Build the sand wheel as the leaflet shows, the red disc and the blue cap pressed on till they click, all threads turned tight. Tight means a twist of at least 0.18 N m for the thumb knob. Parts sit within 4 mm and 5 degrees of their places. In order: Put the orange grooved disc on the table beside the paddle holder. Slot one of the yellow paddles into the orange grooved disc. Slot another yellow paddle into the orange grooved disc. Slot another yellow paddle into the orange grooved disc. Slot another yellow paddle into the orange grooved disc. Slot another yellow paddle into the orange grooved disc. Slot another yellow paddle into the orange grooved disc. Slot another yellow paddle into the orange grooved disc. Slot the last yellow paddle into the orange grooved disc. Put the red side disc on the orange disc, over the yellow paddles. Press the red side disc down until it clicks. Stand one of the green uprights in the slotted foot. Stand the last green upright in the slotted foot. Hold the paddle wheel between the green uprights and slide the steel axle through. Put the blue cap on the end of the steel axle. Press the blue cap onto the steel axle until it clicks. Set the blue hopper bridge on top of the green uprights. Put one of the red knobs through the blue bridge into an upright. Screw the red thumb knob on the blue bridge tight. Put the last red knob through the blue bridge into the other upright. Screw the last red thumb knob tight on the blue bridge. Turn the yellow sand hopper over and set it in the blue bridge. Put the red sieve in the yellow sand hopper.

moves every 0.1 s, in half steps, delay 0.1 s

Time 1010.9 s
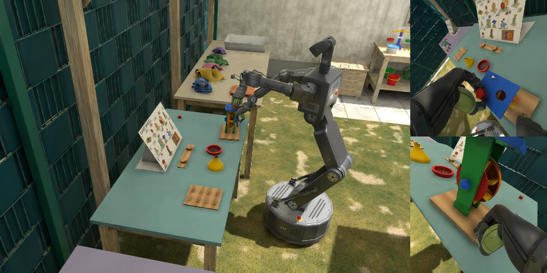C531 R570806812495595468403488479000t521544580i517547624m506544575r490540566l478538560e656726856 L562757793499600500554501584029t516475625i524431626m507432626r490460566l478461560e581688743

Lt499495500i500506500m500506500
Lt500495500i500506500m500506500
Lt500498499i500502499m500502499
Lt501484495i499508497m499507496r500500498l500500498
Lt503471489i498513495m499513493r500500497l501500497
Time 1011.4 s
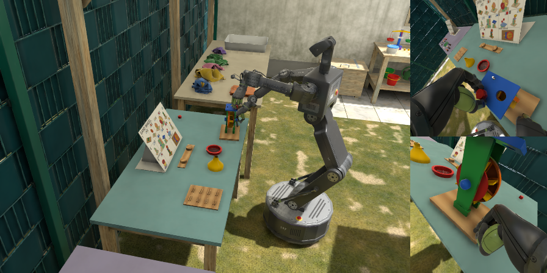C531 R570806812495595468403488479000t521544580i517547624m506544575r490540566l478538560e656726856 L562757793499600500554501584022t515473625i524436626m507437626r490460566l478461560e581688743

Lt504464485i497518494m499516492
Lt504466486r500500497l501499497
Li497519493m499516492r500500497
Ll501500498
L498500501499506498500r500500497l500500498
